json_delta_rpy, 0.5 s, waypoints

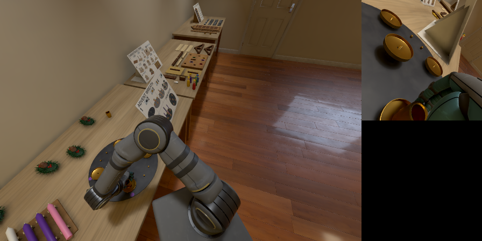R 320 285 64, 0 1 -100, 78 -63 -1, 24, tips 14 20 105, 17 58 105, 3 56 104. Base. Head -22 48. Camera 13 130 765, 62 -25 -74, -37 -93 0

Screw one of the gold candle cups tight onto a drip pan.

{"arm": {"position": {"x": -1.5, "y": 0.1, "z": 0.5}, "rotation": {"roll": -0.9, "pitch": -0.1, "yaw": -38.0}, "grip": 0.34, "thumb": {"thumb_x": -0.5, "thumb_y": -1.0, "thumb_z": 0.0}, "index": {"index_x": 0.3, "index_y": 2.6, "index_z": 0.1}, "middle": {"middle_x": 0.0, "middle_y": 2.4, "middle_z": 0.2}}, "base": {"forward": 0.1, "left": 0.0, "turn_left": 0.0}}
